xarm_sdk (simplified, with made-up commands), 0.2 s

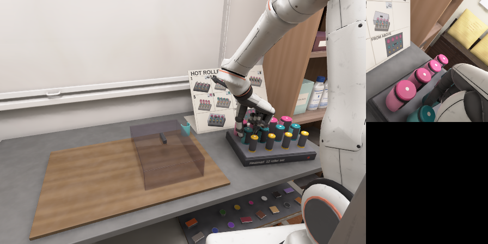R 594 -81 96, 0 1 -100, 32 -95 -1, 25, tips 21 34 176, 21 98 178, 10 64 89, -15 61 79, -31 59 72. Base. Camera -115 283 540, 87 -12 -47, -13 -99 2
arm.set_servo_cartesian([594.2, -81.5, 95.8, -179.6, 0.1, 18.7])
arm.set_gripper_position(156)
arm.move_thumb(21.0, 34.3, 176.3)
arm.move_index(21.0, 97.9, 177.8)
arm.move_middle(9.6, 63.5, 89.4)
arm.move_ring(-14.6, 61.2, 79.2)
arm.move_little(-31.1, 59.4, 71.7)
base.move(0.0, 0.0, 0.0)

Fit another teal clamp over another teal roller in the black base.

arm.set_servo_cartesian([594.4, -80.7, 98.0, -179.6, 0.0, 18.7])
arm.set_gripper_position(162)
arm.move_thumb(21.1, 34.4, 176.3)
arm.move_index(21.0, 98.8, 177.8)
arm.move_middle(9.6, 62.5, 96.4)
arm.move_ring(-14.6, 60.2, 81.2)
arm.move_little(-31.1, 58.4, 73.7)
